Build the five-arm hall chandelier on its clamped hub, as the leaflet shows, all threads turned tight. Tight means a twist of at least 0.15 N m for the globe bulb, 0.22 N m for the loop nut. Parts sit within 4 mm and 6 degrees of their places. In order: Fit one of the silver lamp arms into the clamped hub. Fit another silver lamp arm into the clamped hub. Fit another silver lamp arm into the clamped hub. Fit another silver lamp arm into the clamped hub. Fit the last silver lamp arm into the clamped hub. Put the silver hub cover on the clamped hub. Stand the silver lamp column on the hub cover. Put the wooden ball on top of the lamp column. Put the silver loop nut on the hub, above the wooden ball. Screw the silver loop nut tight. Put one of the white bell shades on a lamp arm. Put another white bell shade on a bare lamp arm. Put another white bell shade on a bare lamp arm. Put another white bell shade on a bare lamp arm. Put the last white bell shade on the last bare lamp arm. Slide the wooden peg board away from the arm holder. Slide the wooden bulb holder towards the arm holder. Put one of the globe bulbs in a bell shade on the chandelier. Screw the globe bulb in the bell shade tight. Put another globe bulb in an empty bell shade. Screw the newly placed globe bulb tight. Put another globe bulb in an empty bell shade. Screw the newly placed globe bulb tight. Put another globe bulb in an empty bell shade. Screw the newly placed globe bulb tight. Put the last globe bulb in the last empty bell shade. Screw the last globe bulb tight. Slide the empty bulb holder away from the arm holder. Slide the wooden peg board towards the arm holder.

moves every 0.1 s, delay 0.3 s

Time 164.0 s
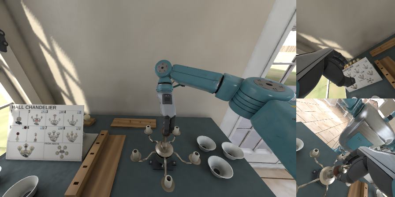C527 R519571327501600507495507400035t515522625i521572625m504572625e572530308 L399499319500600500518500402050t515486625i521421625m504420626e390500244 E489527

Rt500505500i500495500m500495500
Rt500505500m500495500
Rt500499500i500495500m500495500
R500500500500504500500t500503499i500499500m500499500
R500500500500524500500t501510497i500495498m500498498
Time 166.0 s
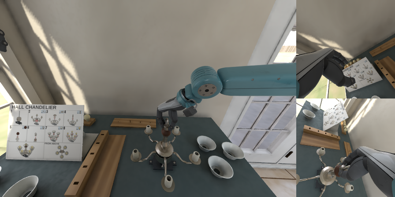C527 R519571326504600494441507580017t516531624i521563625m504563625e600511288 L399499319500600500518500402050t515486625i521421625m504420626e390500244 E489527

R502499502501561499500t500516495i500491497m500494498e447477506
R503500501500561499500t500518494i500490496m500493497
R503499500500561500500i500491497e451490505
R503499500500561500500i499491497
R503499500500560500500
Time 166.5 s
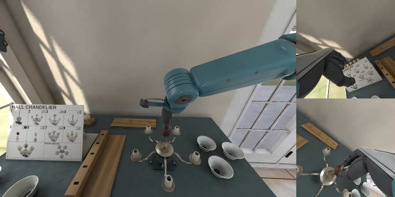C527 R519571327497600494541507591017t516530624i521562625m504563625e576498291 L399499319500600500518500402050t515486625i521421625m504420626e390500244 E489527

R503500499499560500500e468507507
R502499498499555500500
R501499498499534500500
R501499499499513500500
hold
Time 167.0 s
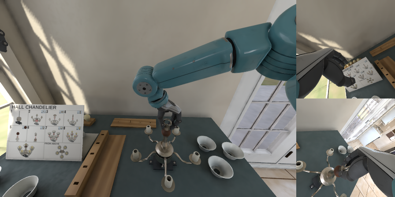C527 R519571327493600501600507506017t515530624i521561624m504562625e557500294 L399499319500600500518500402050t515486625i521421625m504420626e390500244 E489527

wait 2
Rt502518494i499493498m501494498
Rt501509498i500497499m500497499
Rt500499500i501500500m499500500
R501499499499501501500i500501500m500501500
R501500499499497501500t500499500i500502500m500502500
R500500499499477500500t500499500i499503500m500503500
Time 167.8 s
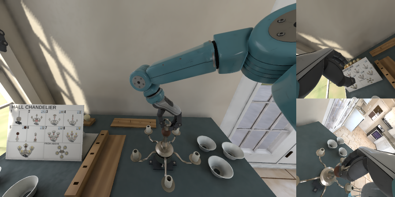C527 R520571327494600502599506486018t514529625i522562625m504563625e556500295 L399499319500600500518500402050t515486625i521421625m504420626e390500244 E489527

R499500500499456500500t500498500i500504500m500504500
R499500500499446500500t500493499i500508500m500507500e525490492
R499500500500444500500i500507501m500506500
R498500500500444500500t501496500m500505500
R498501500500444500500e542504495
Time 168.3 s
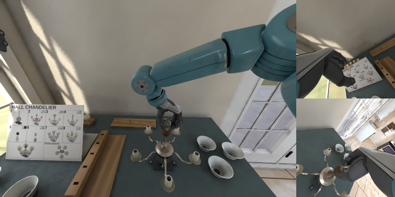C527 R519571327494600497589506546030t514523624i521568625m504569625e562498294 L399499319500600500518500402050t515486625i521421625m504420626e390500244 E489527

R499501500499444500500i500501500
R499500499499445500500t500501500e549514494
R499500499500445501500
R499500499500445501500e546524493
R500500499500445500500
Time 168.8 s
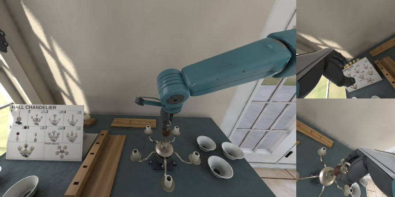C527 R519572327499600493517507598037t515521625i521572625m504572625e584501291 L399500319500600500518500402050t515486625i521421625m504420626e389500244 E489527

R500500499500446499500
R500500500500449500500
R500500500500451500500e515534507
R500500500500449500500e506542515
R501501500500446499500
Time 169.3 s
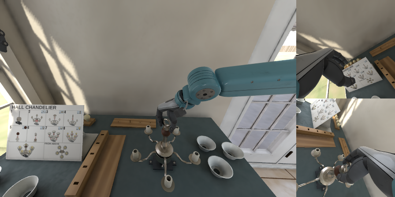C527 R519571326505600495428507569036t515521625i521572625m504573625e603515289 L399499319500600500518500402050t515486625i521421625m504420626e390500244 E489527

R502501500500444500500
R500500499500444500500
R500500499500444500500
R500501500500443500500
R501501500501443500500e460503519
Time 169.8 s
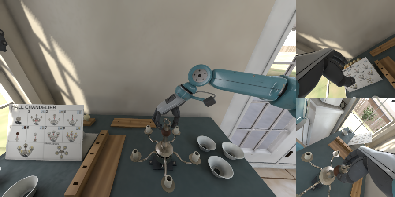C527 R519571326507600501402507480036t515521625i521572625m504573625e599530298 L399499319500600500518500402050t515486625i521421625m504420626e390500244 E489527

R501500500501444499500e458496515
R501500500501444499500
R500500500501444499500e459493509
R500500501501458499500e470488504
R500499500501480499500
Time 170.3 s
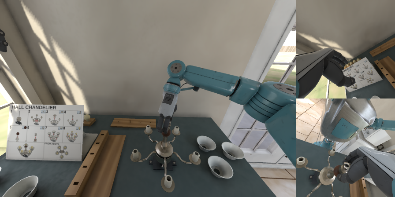C527 R519572326501600506476506403036t515521625i521572625m504573625e579533307 L399500319500600500518500402050t515486625i521421625m504420626e390500244 E489527

R501500500
hold
R500501501500500499500
hold
hold
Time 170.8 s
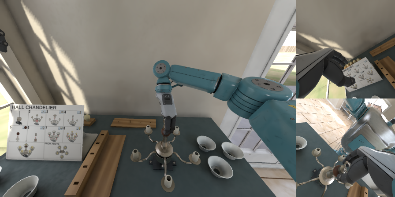C527 R519571327499600507504507400036t515521625i521572625m504573625e571530308 L399500319500600500518500402050t515486625i521421625m504420626e389500244 E489527

hold
R500499500500501500500t500504500i500497500m500497500
Rt500506500i500495500m500495500
R500499500500501500500
Rt500505500i500495500m500495500
Rt500505500i500495500m500495500
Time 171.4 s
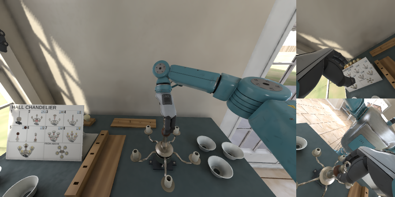C527 R519571327500600507503507400029t515525625i521569625m504569625e571530308 L399500319500600500518500402050t515486625i521421625m504420626e390500244 E489527

Ri500495500m500495500
Rt500499500i500495500m500495500
R500501499500504500500i500500499m500495500
R500501499501522500500m500495500
R500501500501542500500t501509498i500496499m500499499e530497493
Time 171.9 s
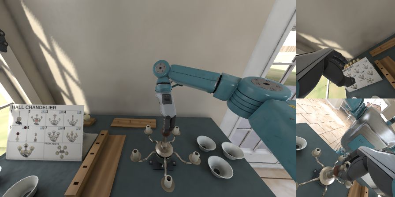C527 R519571327500600507502507400021t515528625i521564626m504563625e571530308 L399500319500600500518500402050t515486625i521421625m504420626e390500244 E489527

R500500501500553501500t501516496i499490498m501497498
R500500501500556501500t502521494i499486497m501495497
R499500500500556501500t502518495i499487496m501494497e543496482
R499499501500557501500
R499499501500557501500e537489477 Le500501500
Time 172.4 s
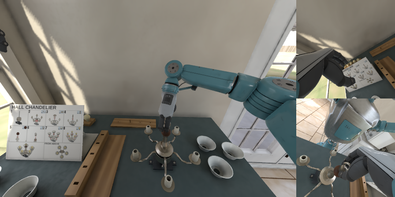C527 R519572326506600506430508429017t514530624i521563626m504562625e586530304 L399499319500600500518500402050t515486625i521421625m504420626e389500244 E489527

R499500501500556501500
R499499501500555501500e522481478
R500499501501554501500
R500499501501552501500e504471483
R500499501500550501500
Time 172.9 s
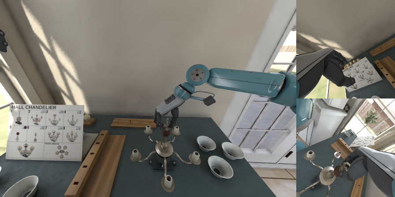C527 R519571326507600498403508522017t514530624i522562625m504562625e602523293 L399499319500600500518500402050t515486625i521421625m504420626e390500244 E489527

R500499500500549500500t504518495
R500500500500550500500e478470497
R500500501500552500500
R501499501500555500500
R501499501500556500500
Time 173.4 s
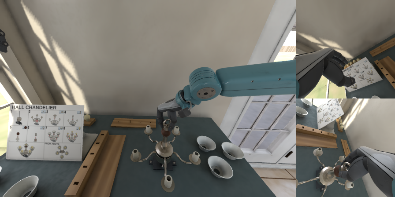C527 R519572326504600494450507586017t515530624i522562625m504562625e599509288 L399500319500600500518500402050t515486625i521421625m504420626e389500244 E489527

R501500500500557501500
R501500500500557501500
R501500500500556500500e452490505
R500499500500556500500
R501499500500556500500i498487495m500496498
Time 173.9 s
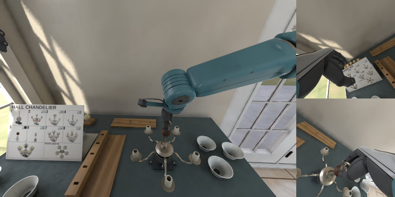C527 R519572327496600494546507589017t516530625i522562625m504561625e577499291 L399499319500600500518500402050t515486625i521421625m504420626e390500244 E489527

R501500500500556500500e467504506
R501500499500555500500
R500499499500545500500
R500499500500524500500
hold
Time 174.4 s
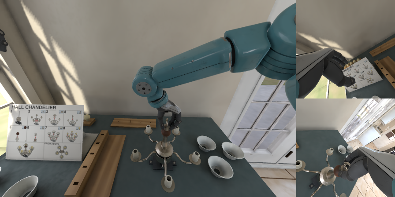C527 R519572327493600500600507507017t516530625i521563625m504561625e558499294 L399499319500600500518500402050t515486625i521421625m504420626e390500244 E489527

hold
hold
hold
hold
hold
hold
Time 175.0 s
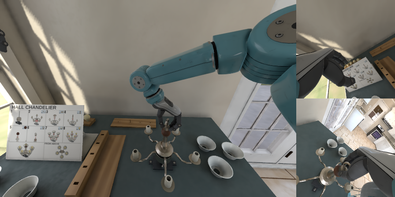C527 R519572327493600501599507486017t516530625i521563625m504562625e556501295 L399500319500600500518500402050t515486625i521421625m504420626e390500244 E489527

hold
R500498500500501500500t501510498i500492498m500498500
Rt500501500i500499500m500499500
Rt500499500i500501500m500501500
R500499500500497500500t500499500i499501500m500502500
R500500500500477500500t500498499i500502499m500502499
R500500500500456500500t500498500i500502500m500503500e517491493
R499499500500446500500t500492500i500508500m500508500
R499499500500444500500i500507500
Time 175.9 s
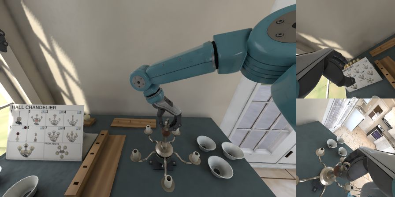C527 R519571327493600501599507491021t515528625i521565626m503564625e557500295 L399500319500600500518500402050t515486625i521421625m504420626e390500244 E489527

R499500500500444500500t500495499e538497493
R499500500500444500500m501502500
R499500500500445500500
R499500500499445500500e548514494
R500500500499445500500t500501500
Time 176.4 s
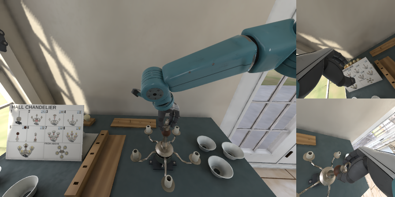C527 R519571327496600495563507578036t515521624i521572625m503572625e574498291 L399499319500600500518500402050t515486625i521421625m504420626e390500244 E489527

R500500499500444500500
R500500499500445500500e540527495
R500500500500447500500
R500500500500449500500
R500501500500450500500e515533507
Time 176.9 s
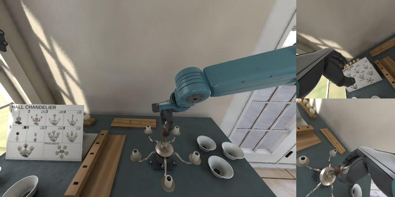C527 R519571326502600493467507594036t515521624i521572625m504572625e598509288 L399499319500600500518500402050t515486625i521421625m504420626e390500244 E489527

R500500500500449500500e506541515
R501500500500446500500e497542520
R502501500501444500500
R501501499501444500500
R500500499500444499500e468507521
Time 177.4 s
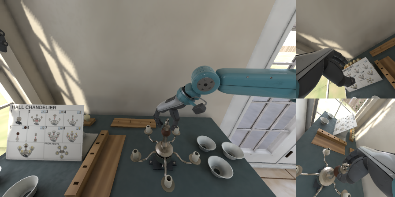C527 R519571326507600498405507530036t515521624i521572625m504572625e604527294 L399499319500600500518500402050t515486625i521421625m504420626e390500244 E489527

R500500499500443499500
R500500500500443500500e459502519
R500501500500444500500e457498516
R500500500501444499500
R501500500501444499500e459494509
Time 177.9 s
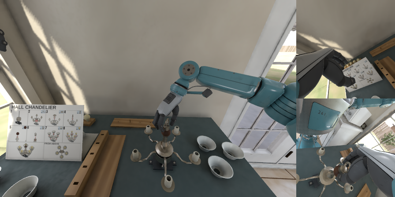C527 R519571326505600504425507434036t515521624i521572625m504572625e587533304 L399499319500600500518500402050t515486625i521421625m504420626e390500244 E489527

R501501501501458499500e471489504
R500500501501480499500
hold
hold
hold
